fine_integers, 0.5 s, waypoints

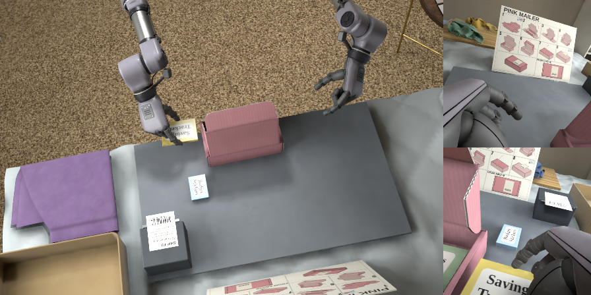R 421 -339 782, 6 40 -92, 98 -21 -3, 47, tips 14 4 124, 24 88 126, 5 45 63, -12 43 56, -28 40 51. L 478 85 843, -2 -77 -64, -100 -3 7, 50, tips 15 -2 124, 24 -91 126, 5 -43 75, -11 -40 66, -27 -38 60. Base. Camera 1310 -291 2216, -49 4 -87, 24 97 -9
42098,-33915,78229,-22016,-17772,-4352,4702,1448,427,12433,2419,8756,12587,500,4501,6270,-1182,4331,5557,-2764,3966,5103,47775,8479,84264,17409,-16350,7412,4988,1460,-211,12448,2446,-9054,12610,500,-4346,7468,-1129,-3993,6621,-2707,-3774,5956,0,0,0

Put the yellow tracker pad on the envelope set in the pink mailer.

42096,-33955,79809,-21981,-17764,-4370,3177,1636,1815,12431,2325,7420,12564,500,4425,6320,-1162,4340,5558,-2743,3974,5096,47780,8504,84313,17396,-16262,7403,5018,1468,-181,12446,2401,-9077,12607,500,-4347,7479,-1139,-4002,6653,-2708,-3749,5910,53,-6,-1
